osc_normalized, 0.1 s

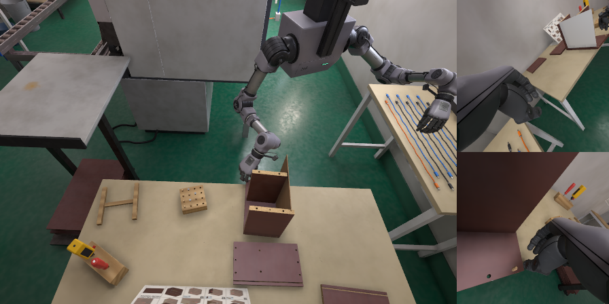R 349 -442 836, 1 -2 -100, 40 -92 2, 21, tips 15 27 125, 22 63 125, 5 63 125, -11 40 66, -27 38 59. L 514 350 1092, 9 -17 -98, -64 74 -19, 19, tips 15 -30 124, 22 -64 126, 5 -64 125, -12 -65 122, -32 -65 109. Base. Camera 872 -797 1855, -56 25 -79, 37 93 3

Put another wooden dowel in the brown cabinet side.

[-0.039, -0.113, 0.008, -0.029, 0.001, -0.047, 0.61, 0.000, 0.000, 0.000, 0.000, 0.000, 0.000, 0.000, 0.000, 0.000, 0.000, 0.000, 0.000, 0.000, 0.000, 0.000, 0.000, 0.000, 0.000, 0.000, 0.000, 0.000, 0.60, 0.000, 0.000, 0.000, 0.000, 0.000, 0.000, 0.000, 0.000, 0.000, 0.000, 0.000, 0.000, 0.000, 0.000, 0.000, 0.000, 0.000, 0.000]
